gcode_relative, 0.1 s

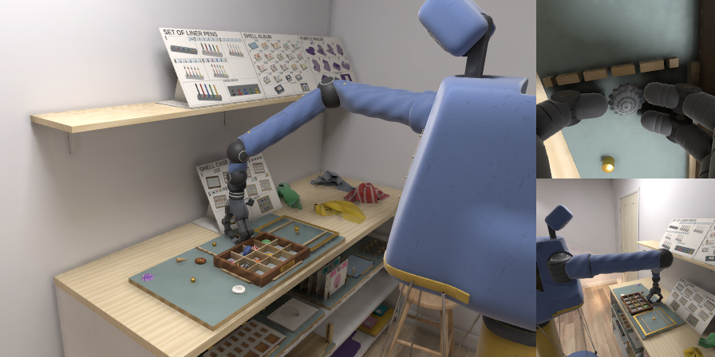R 826 -150 24, 0 1 -100, -95 32 0, 32, tips 0 -28 159, 15 26 160, -15 26 160. Base. Camera -80 1105 772, 50 -81 -30, -85 -53 3

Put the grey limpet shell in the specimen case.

G91 G1 X0.0 Y0.0 Z0.0 A0.0 B0.0 C0.0 S22.0
M100 (thumb) 0.0 3.5 0.0
M100 (index) 0.0 -2.6 0.4
M100 (middle) 0.0 -2.6 0.0
